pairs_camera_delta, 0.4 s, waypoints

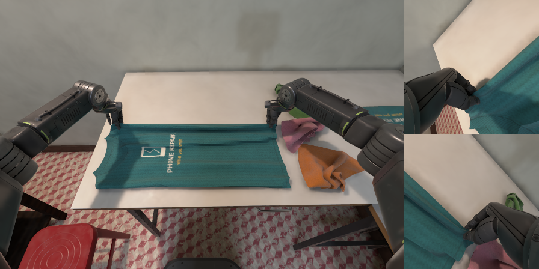R 277 -44 756, 1 82 57, -2 -57 82, 1, tips 12 29 105, 18 42 106, 2 41 106, -10 38 102, -23 73 92. L -333 -37 749, 0 82 57, 1 57 -82, 0, tips 13 -29 105, 19 -42 105, 3 -41 106, -10 -38 103, -23 -40 92. Base. Head 0 52. Camera 1411, 0 -62 -79

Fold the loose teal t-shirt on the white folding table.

R: position x=-1 y=-7 z=+28 rotation rx=-2.5 ry=-0.1 rz=+0.1 grip=-1 thumb thumb_x=+4 thumb_y=+33 thumb_z=-17 index index_x=-2 index_y=-20 index_z=-10 middle middle_x=+2 middle_y=-9 middle_z=-5 ring ring_x=+0 ring_y=+0 ring_z=+0 little little_x=+0 little_y=+1 little_z=+0 | L: position x=+0 y=-6 z=+28 rotation rx=-2.5 ry=+0.0 rz=-0.1 thumb thumb_x=+4 thumb_y=-33 thumb_z=-18 index index_x=-4 index_y=+19 index_z=-10 middle middle_x=+1 middle_y=+9 middle_z=-6 ring ring_x=+0 ring_y=+0 ring_z=+0 little little_x=+0 little_y=+0 little_z=+0 | base forward=+0 left=+0 turn_left=+0.0 | head pan=-0.1 tilt=+0.0
